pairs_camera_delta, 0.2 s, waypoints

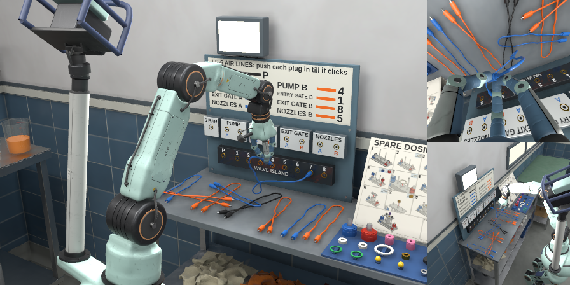R 175 51 1742, 14 85 50, -9 -49 87, 4, tips 0 -21 144, 2 1 147, -7 -1 148. Base. Camera 1677, -3 -95 -32

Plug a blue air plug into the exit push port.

position x=+7 y=-17 z=+18 rotation rx=+3.1 ry=-13.8 rz=-13.1 grip=+48 thumb thumb_x=+0 thumb_y=+33 thumb_z=-21 index index_x=-41 index_y=-24 index_z=-51 middle middle_x=+46 middle_y=-22 middle_z=-54 | base forward=+0 left=+0 turn_left=+0.0
